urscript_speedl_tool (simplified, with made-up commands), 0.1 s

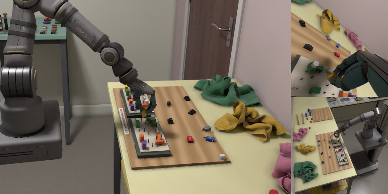R 22 575 1124, 3 100 -1, 96 -3 -27, 7, tips 13 28 104, 17 47 105, 4 48 105. Base. Camera 676, 2 43 90, 100 -4 0

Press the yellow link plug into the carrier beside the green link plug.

speedl(in_tool([0.097, -0.077, 0.024, -0.01, 0.01, -0.71]), a=5)
rq_move(255)
set_thumb([0.000, 0.000, 0.000])
set_index([0.000, 0.000, 0.000])
set_middle([0.000, 0.000, 0.000])
set_base([0.000, 0.000, 0.00])
